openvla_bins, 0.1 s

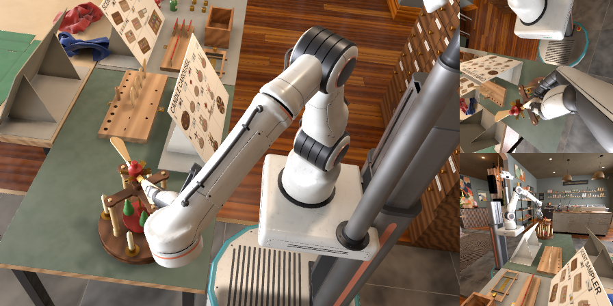R -175 94 953, -66 -31 69, 56 41 72, 0, tips 23 59 176, 31 80 177, 6 78 175, -14 57 94, -30 56 85. Base. Camera 1059, 9 -67 -74

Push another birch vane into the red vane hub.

130 128 132 131 121 120 0 128 128 128 128 128 128 128 128 128 128 128 128 128 128 128 128 128 128
